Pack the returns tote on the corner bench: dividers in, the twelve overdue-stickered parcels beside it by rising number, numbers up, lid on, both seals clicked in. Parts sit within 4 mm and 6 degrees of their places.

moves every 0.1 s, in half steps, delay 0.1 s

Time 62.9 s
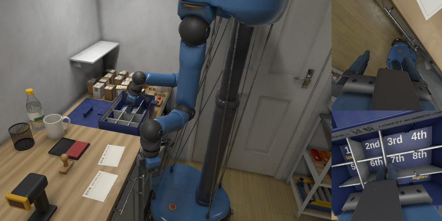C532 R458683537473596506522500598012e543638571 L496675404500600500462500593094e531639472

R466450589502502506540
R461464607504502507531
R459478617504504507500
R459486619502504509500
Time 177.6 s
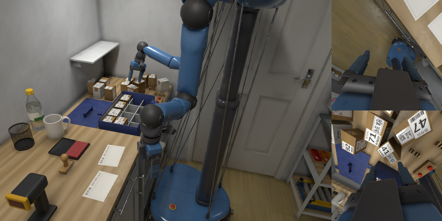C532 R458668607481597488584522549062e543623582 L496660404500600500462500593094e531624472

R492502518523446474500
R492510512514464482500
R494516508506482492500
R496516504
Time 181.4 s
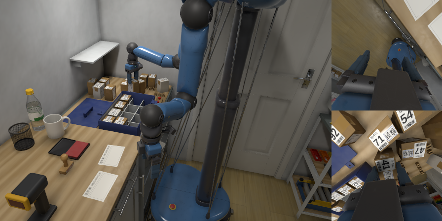C532 R455670611500600501561499579052e531620585 L496660404500600500462500593094e531624472

R500464500
R500462500
R500462500
R501464499499502501500
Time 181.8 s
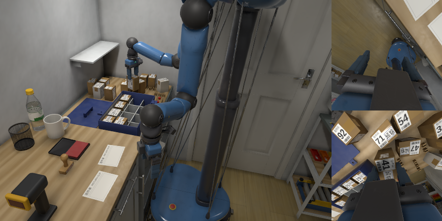C532 R455663611500600501561499579052e530620585 L496660404500600500462500593094e531624472

R501464492499504501500
R498464470500512506500
R496466445501520510500
R498474411501532510500
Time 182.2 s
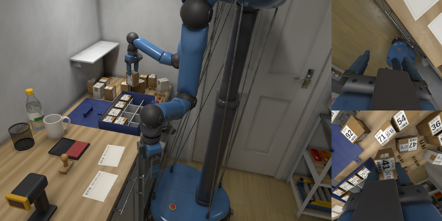C532 R455655608498600500565501576052e529620585 L496660404500600500462500593094e531624472

R497482385497542508500
R500490374494546505500
R502498373494548502500
R502504373494548500500
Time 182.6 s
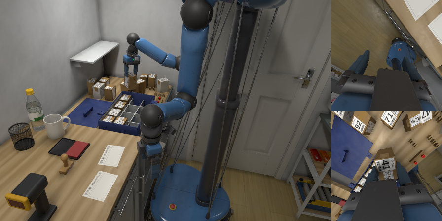C532 R455650582491600501586507550052e534622577 L496660404500600500462500593094e531624472

R499504372493548498500
R499502372493548498500
R501500371495548497500
R502496373493546495500
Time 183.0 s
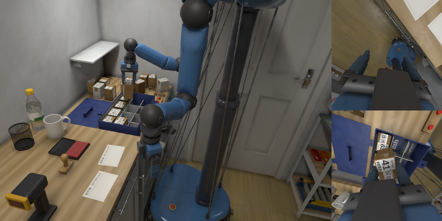C532 R455651557493600500598507520052e533621572 L496660404500600500462500593094e531624472

R503496380493544495500
R502500402496538496500
R503506428500528494500
R503512455502518493500
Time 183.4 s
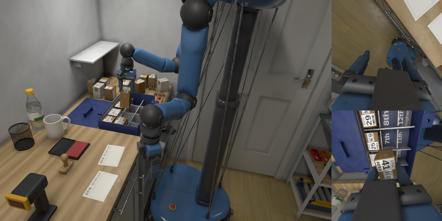C532 R456651530496600499599504485052e526618563 L496660404500600500462500593094e531624472

R503512476502510493500
R502506490
hold
R500500500
